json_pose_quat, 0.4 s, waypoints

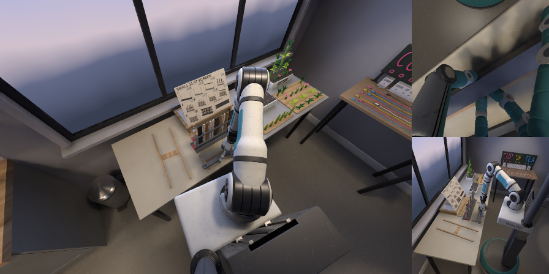R 421 -207 31, 0 0 -100, 99 17 0, 25, tips 0 -20 146, 106 -35 135, 11 18 146, -11 18 146, -104 -34 136. Base. Camera 8 156 1015, 50 -22 -83, -41 -91 0
{"arm": {"position": [0.421, -0.207, 0.031], "rotation": [0.000, -0.644, -0.765, -0.001], "gripper": 0.025, "thumb": [0.000, -0.020, 0.146], "index": [0.106, -0.035, 0.135], "middle": [0.011, 0.018, 0.146], "ring": [-0.011, 0.018, 0.146], "little": [-0.104, -0.034, 0.136]}, "base": [0.000, 0.000, 0.000]}

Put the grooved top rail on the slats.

{"arm": {"position": [0.422, -0.207, 0.059], "gripper": 0.011, "thumb": [0.000, 0.000, 0.134], "index": [0.096, -0.032, 0.142], "middle": [0.003, 0.002, 0.137], "ring": [-0.004, 0.003, 0.137], "little": [-0.094, -0.031, 0.143]}}
